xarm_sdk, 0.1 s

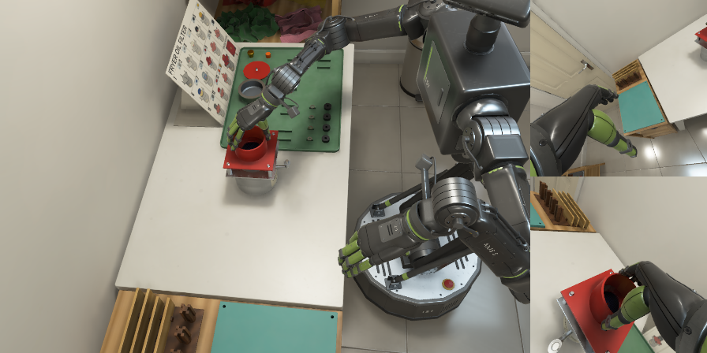R 597 -45 958, 15 7 -99, 94 31 16, 96, tips 15 -8 124, 21 105 124, 4 103 126, -13 100 123, -28 97 106. L 348 478 1217, 0 0 -100, -100 0 0, 96, tips 15 12 123, 21 -106 124, 4 -106 125, -13 -107 122, -28 -104 102. Base. Camera 501 878 2087, 4 -57 -82, -99 6 -9
right.set_servo_cartesian([597.1, -44.6, 957.9, 170.7, -1.4, 108.8])
right.set_gripper_position(850)
right.move_thumb(14.9, -7.8, 124.1)
right.move_index(21.4, 105.0, 124.5)
right.move_middle(3.9, 102.6, 126.2)
right.move_ring(-12.5, 99.8, 122.6)
right.move_little(-27.7, 96.6, 106.3)
left.set_servo_cartesian([347.5, 478.1, 1217.4, 179.9, -0.1, -90.0])
left.set_gripper_position(850)
left.move_thumb(15.0, 12.0, 123.1)
left.move_index(21.1, -105.6, 124.2)
left.move_middle(4.0, -106.2, 125.3)
left.move_ring(-12.6, -106.9, 121.5)
left.move_little(-28.2, -104.4, 102.2)
base.move(0.0, 0.0, 0.0)

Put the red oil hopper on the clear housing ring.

right.set_servo_cartesian([597.3, -44.7, 951.8, 170.7, -1.3, 108.8])
right.set_gripper_position(723)
right.move_thumb(14.0, 17.6, 127.3)
right.move_index(19.3, 88.9, 128.5)
right.move_middle(4.6, 91.5, 126.1)
right.move_ring(-10.9, 95.6, 122.9)
right.move_little(-28.1, 97.8, 105.3)
left.set_servo_cartesian([347.5, 478.2, 1217.3, 179.9, -0.1, -90.0])
base.move(0.1, -0.2, 0.0)
